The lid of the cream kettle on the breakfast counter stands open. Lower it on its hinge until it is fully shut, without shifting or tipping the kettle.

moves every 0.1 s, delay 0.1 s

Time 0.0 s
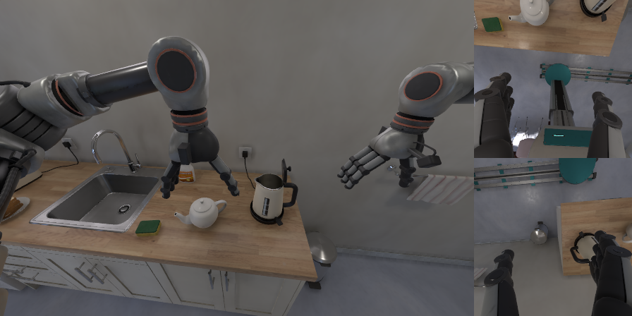C533 R591573327500600500401500511126t500425645i523574647m500574647r477574647e627501254 L478565313500600500599500490126t500576645i523426647m500426647r477426647e397528316

hold
B500500505
B500500517
B500500534
B500500548
B500500559
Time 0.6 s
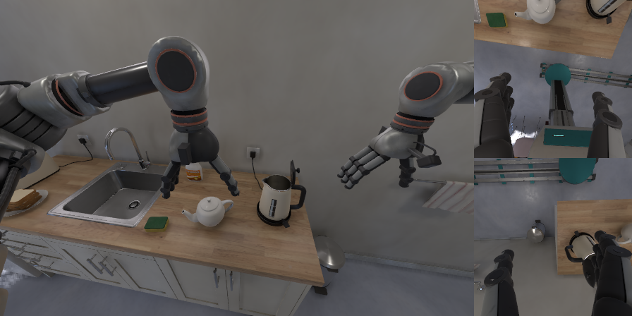C533 R590573327500600500401500511126t500425645i523574647m500574647r477574647e627501251 L478565313500600500599500490126t500576645i523426647m500426647r477426647e399528318

B500500565
B500500567
B500500563
B500500554
B500500542
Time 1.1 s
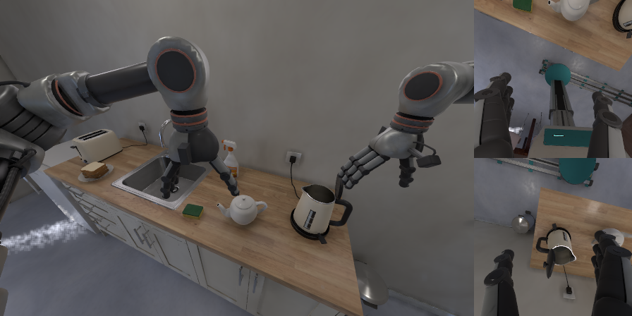C533 R591573327500600500401500511126t500425645i523574647m500574647r477574647e627500254 L478565313500600500599500490126t500576645i523426647m500426647r477426647e398528316

B500500527
B500500511
hold
hold
hold
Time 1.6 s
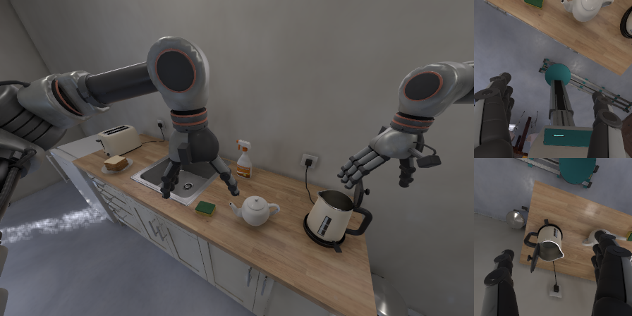C533 R591573327500600500401500511126t500425645i523574647m500574647r477574647e627500254 L478565313500600500599500490126t500576645i523426647m500426647r477426647e397528316

hold
hold
hold
Ri500505498r500505498
Ri500514493r500514493
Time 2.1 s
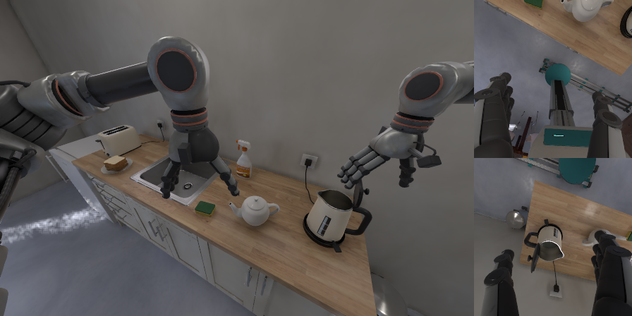C533 R591573327500600500401500511126t500425645i523575646m500574647r477575646e627500254 L478565313500600500599500490126t500576645i523426647m500426647r477426647e398528316

Ri500523487r500523487
hold
Ri500513491r500513491
Ri500509493r500509493
hold
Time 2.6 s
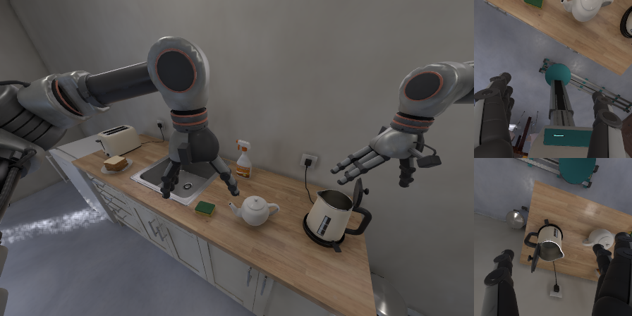C533 R591573327500600500401500511126t500424645i523599632m500574647r477599632e627501254 L478565313500600500599500490126t500576645i523426647m500426647r477426647e397528316

hold
R504501500499503502500t500503500m500498500
R507502501499506505500t500508500m500492500
R510504501498509507500t500512500m500488500
R513505501497511509500t500511500m500489500
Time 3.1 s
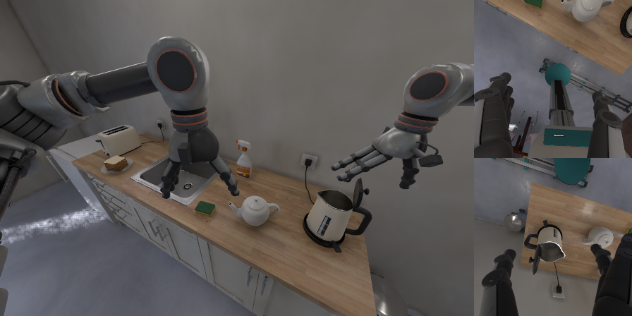C533 R593574328494600498402494519116t500432645i523603629m500566647r477603629e630503253 L478565313500600500599500490126t500576645i523426647m500426647r477426647e397528316

R516505502497513511500t500509499m500490499
R517505502497513511500t500507499m500489499
R517506501496514511500t500506500m500489500
R516506501496514512500t500506500m500488500
R515506502497514512500t500507500m500487500
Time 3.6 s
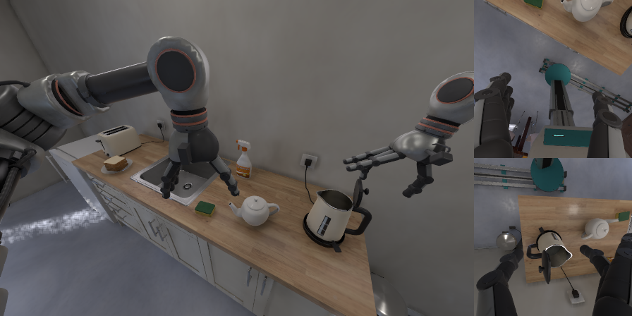C533 R602577329469595497415474547085t500443645i523603629m500547647r477603629e638512250 L478565313500600500599500490126t500576645i523426647m500426647r477426647e397528316

R516506502497514511500t500508500m500488500
R516506502496514511500t500509500m500495500
R516507502496514511500t500509500m500495500
R515508502497514511500t500509500
R515508502497514512500t500509500e513522492
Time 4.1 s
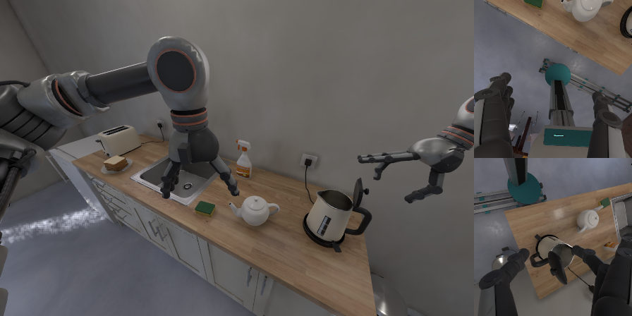C533 R610580330451587501436463567066t500454645i523603629m500537647r477603629e645522246 L478565313500600500599500490126t500576645i523426647m500426647r477426647e397528316

R515507502497514512500t500504500m500499500e512522492
R515507502497514511500t500505499i500499501m500487498r500499501e510519492
R515508503496514511500t500501500i500499500m500499500r500499500
R514509503496514511500t500503500m500497500
R514509503497514511500t500503500i500501499m500506501r500501499
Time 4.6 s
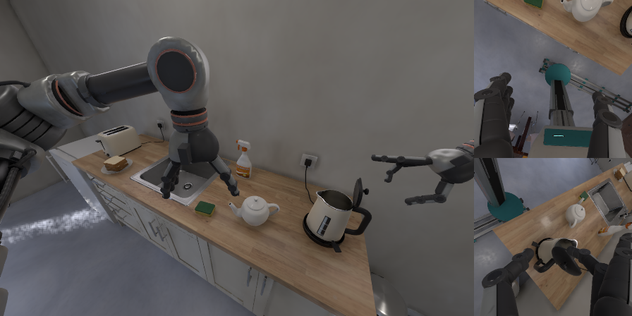C533 R618584331434574511465457583055t500459645i523600632m500532646r477600632e650532242 L478565313500600500599500490126t500576645i523426647m500426647r477426647e397528316

R513509503497514512500i500502498r500502498
R513509503497514512500
R513510504497514511500i500504496r500504496
R512511504496514511500i500504496r500504496
R511511505496515511500
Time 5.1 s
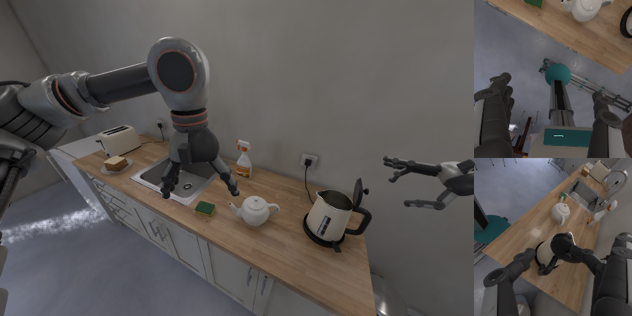C533 R625589334424560526499459591056t500462645i523599632m500536647r477599632e653542237 L478565313500600500599500490126t500576645i523426647m500426647r477426647e397528316

R510511506497515511500
R509511506497514511500
R508512506497514512500
R507513506497514511500
R505512506497512510500
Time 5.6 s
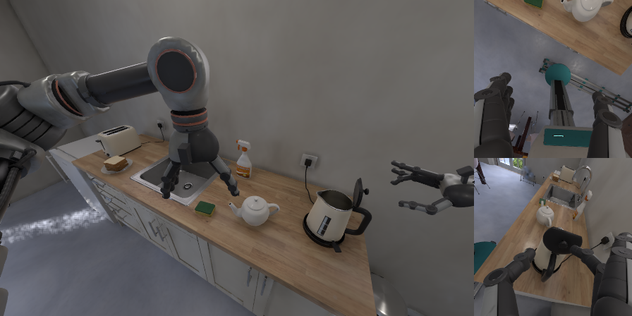C533 R630596338422544545535470589056t500462645i523599633m500536647r477599633e655550232 L478565313500600500599500490126t500576645i523426647m500426647r477426647e397528316

R503509506498510508500
R501506504499507505500
R500503502499504503500
R499502501
R500501501500501500500
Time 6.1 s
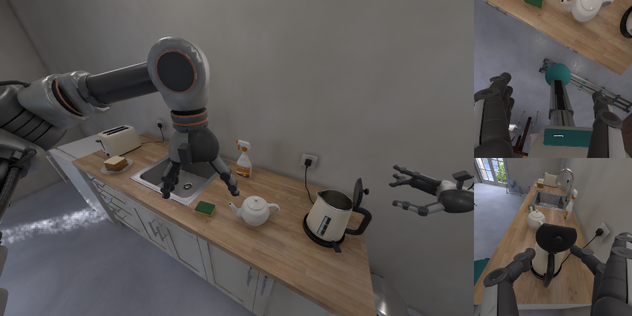C533 R630598340423539551544475586056t500462645i523599633m500536647r477599633e656553231 L478565313500600500599500490126t500576645i523426647m500426647r477426647e397528316

R500500500
hold
hold
hold
R495505507t500505500m500495500
R490511514
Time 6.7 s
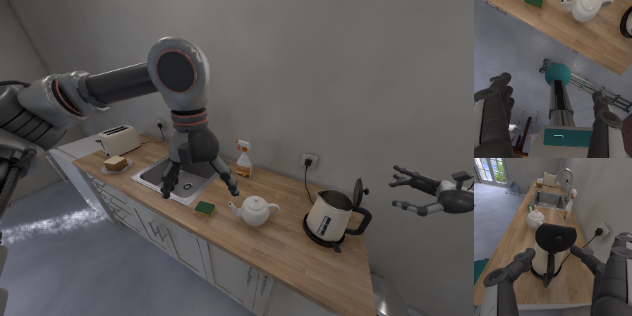C533 R630598340424539552545474586056t500462645i523599633m500536647r477599633e656552232 L478565313500600500599500490126t500576645i523426647m500426647r477426647e397528316

R485515518t500505500m500495500
R483515519t500505500m500495500
R483513517500500500500t500505500m500495500
R484510513t500505500m500495500e495494519
R488508509t500505500m500495500e496494513
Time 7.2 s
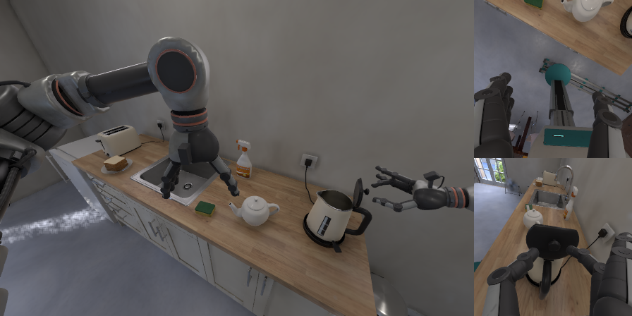C533 R622606349423539551544475586041t500469645i523599633m500528647r477599633e653548243 L478565313500600500599500490126t500576645i523426647m500426647r477426647e397528316

R493504506t500505500m500495500e498498507
R497502502t500505500m500495500e499498503
R499501500t500505500m500495500
Rt500505500m500495500
Rt500505500m500495500
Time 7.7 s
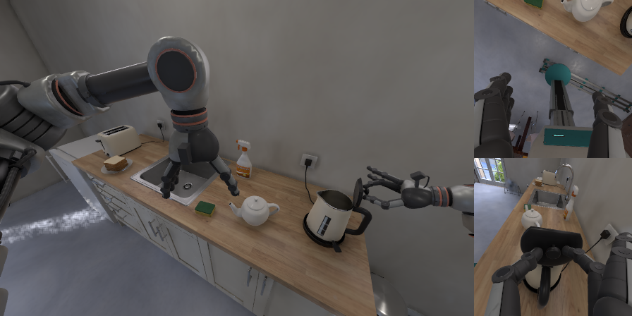C533 R619607351424539551545475586026t500476645i523599633m500520647r477599633e652547246 L478565313500600500599500490126t500576645i523426647m500426647r477426647e397528316

Rt500505500m500495500
Rt500505500m500498500
Rt500505500m500500499
R499500500t500502499i500504497m500495498r500504497
R497499502499499499500t500504498i500501499m500491497r500501499
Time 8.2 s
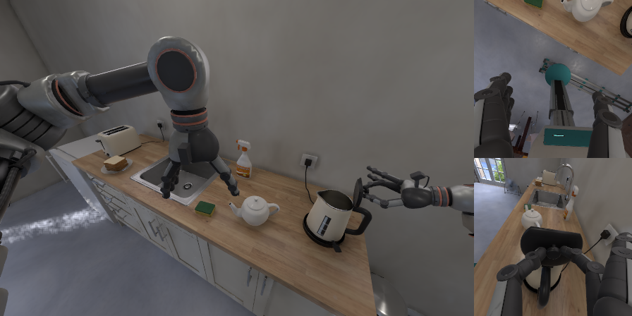C533 R619607351424539551545475586020t500481645i523599632m500519647r477599632e652547246 L478565313500600500599500490126t500576645i523426647m500426647r477426647e397528316

R494499504498498496500i500498501r500498501e495487510
R491499506496498494500i500495504r500495504e493483514
R488499507495498493500i500494505r500494505e492483514
R487500508494497493500i500494505r500494505e491485516
R488502508494497493500i500495504r500495504e489484519
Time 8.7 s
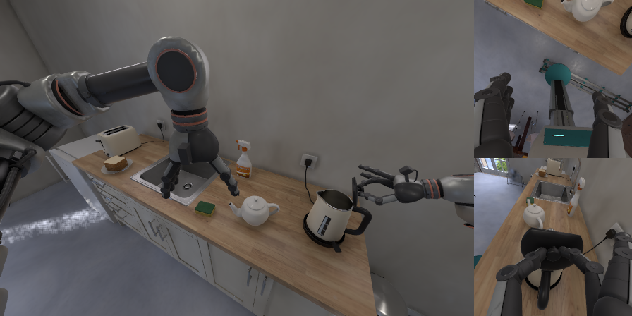C533 R614607354426551544538477590016t500482644i523594636m500516646r477594636e649540253 L478565313500600500599500490126t500576645i523426647m500426647r477426647e397528316

R488504508494497492500i500498501r500498501e488484519
R488505507494498492500i500501499m500495499r500501499e487484520
R488506507493498492500e485485521
R489507507493498493500i500498501r500498501e484487522
R490508507493498493500e483488523
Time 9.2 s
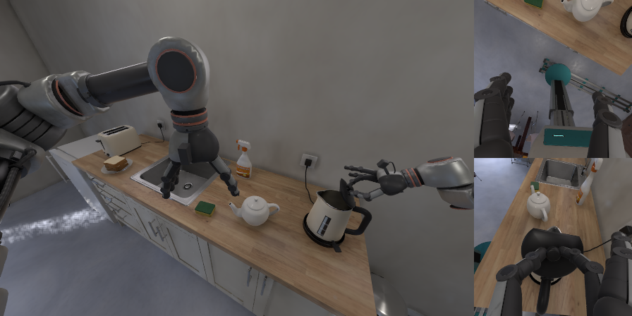C533 R607610358433566534531484594016t500481644i523593637m500516646r477593637e641531264 L478565313500600500599500490126t500576645i523426647m500426647r477426647e398528316

R490509507493498493500
R491511506492498493500i500496502r500496502
R492511505492498493500
R493511505493499493500e485497518
R494511504494499494500
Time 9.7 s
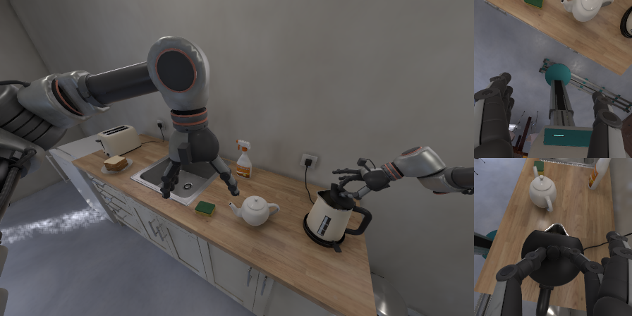C533 R602616361442578521526493596017t500481644i523587640m500516647r477587640e632527276 L478565313500600500599500490126t500576645i523426647m500426647r477426647e398528316

R496509503495499495500
R498508502495500496500
R499508501
R499508500
R500507500
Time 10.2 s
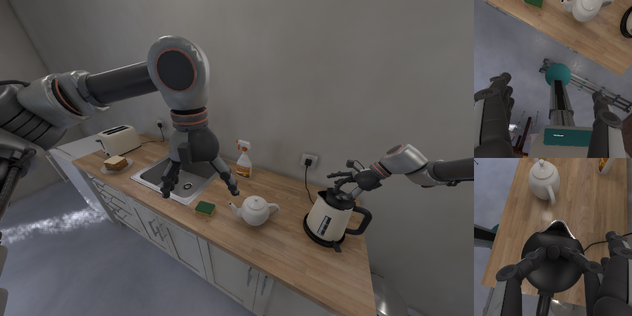C533 R601620362446583515526499597016t500482644i523587640m500516647r477587640e627527282 L478565313500600500599500490126t500576645i523426647m500426647r477426647e398528316

R500509500
R499511501500500499500
R500512501
R500511501m500493497
hold
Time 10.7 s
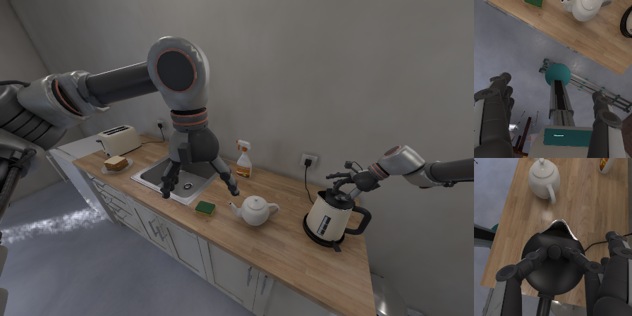C533 R600621363446583515526499597016t500483643i523587640m500517647r477587640e627527283 L478565313500600500599500490126t500576645i523426647m500426647r477426647e398528317

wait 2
R501506501t500501500m500496499
R502500501t500501500m500500501
R503490501t500499500m500501500
R504479500t500498500m500502500
R506466498t500498499m500501499
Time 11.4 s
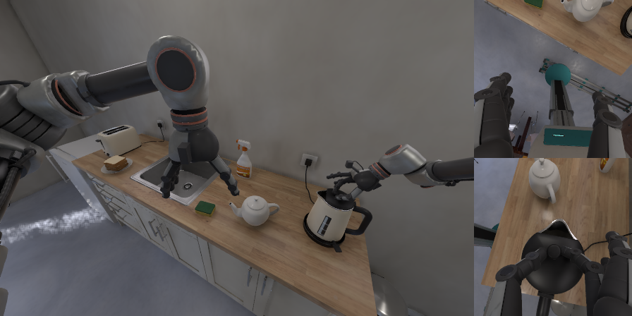C533 R601618362447583515526499597020t500481644i523587640m500519647r477587640e626524280 L478565313500600500599500490126t500576645i523426647m500426647r477426647e397528315

R510460495t500495500i500504498m500506500r500504498
R515456494t500488501i500509494m500511500r500509494
R520455495t500483502i500511493m500515500r500511493
R522459495t500480502i500510492m500518500r500510492e504488485
R522465495t500479501i500507494m500519500r500507494e504491487
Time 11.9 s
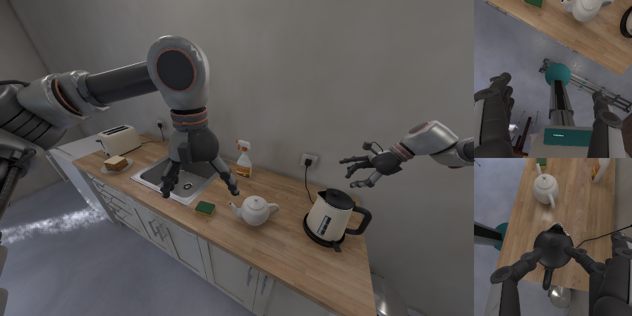C533 R609596360447583516526498597044t500469645i523597634m500531647r477597634e627514273 L478565313500600500599500490126t500576645i523426647m500426647r477426647e398528316

R519471495t500479500i500503497m500519500r500503497
R515478495t500479500i500502498m500519500r500502498
R508488497t500481500i500505496m500518500
Rt500480499i500502498m500518499r500505496
Rt500484500i500503497m500517499
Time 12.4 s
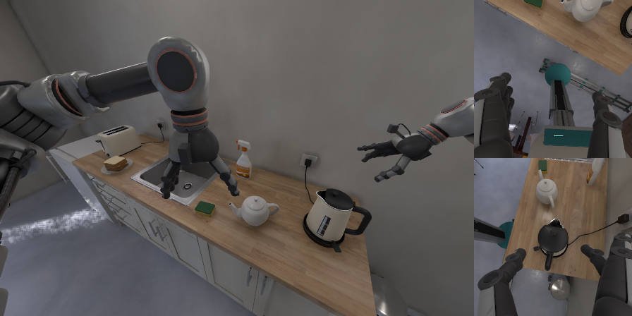C533 R617584357447583516526498597101t500440646i523599633m500560647r477597634e627512270 L478565313500600500599500490126t500576645i523426647m500426647r477426647e397528316

Rt500490500i500504496
hold
Rt500496499r500502498
Rt500496499
Ri500502498
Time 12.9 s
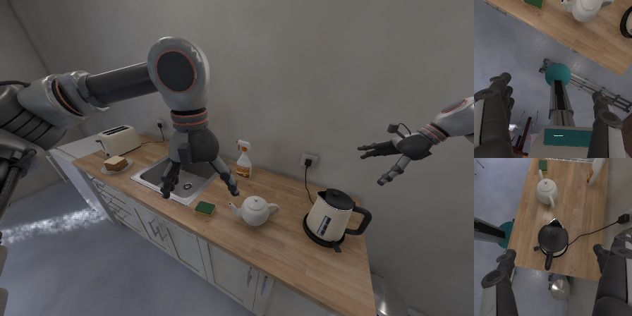C533 R617584357447583516526498597126t500426645i523598633m500574646r477601631e627512270 L478565313500600500599500490126t500576645i523426647m500426647r477426647e397528316

Rr500502498
Rr500503497
Ri500505495
hold
hold
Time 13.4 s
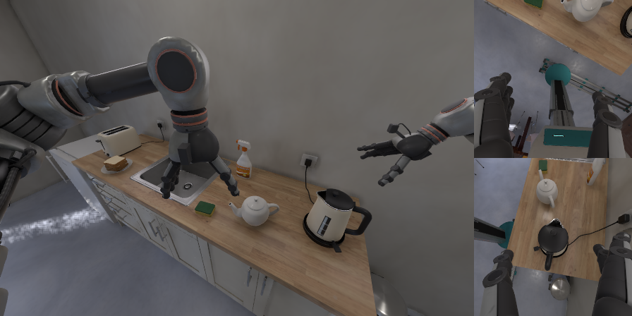C533 R617584357447583516526498597126t500424645i523597634m500574646r477601631e627512270 L478565313500600500599500490126t500576645i523426647m500426647r477426647e397528316

hold
hold
hold
hold
hold
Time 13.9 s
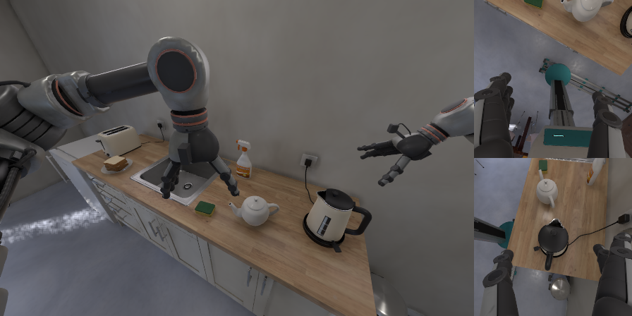C533 R617584357447583516526498597126t500424645i523597634m500574646r477601631e627512270 L478565313500600500599500490126t500576645i523426647m500426647r477426647e397528316

done
